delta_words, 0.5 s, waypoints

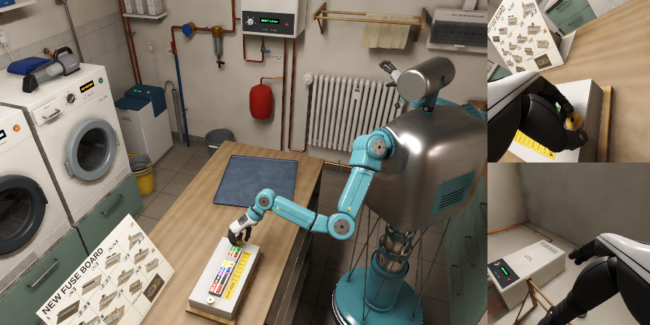R 691 720 1732, -29 22 93, -39 -91 10, 96, tips 15 -12 123, 21 106 124, 4 106 125. L -47 1078 974, 0 100 0, 93 0 36, 21, tips 16 -21 124, 16 -72 125, 7 -43 74. Base. Camera 2014, -2 58 81, 100 3 0

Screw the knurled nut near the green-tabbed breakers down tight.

R right 0t500500500i500500500m500500500 L down 1 near 2 tipaway 0 close 6t499495500i499503500m500500500 B500500500
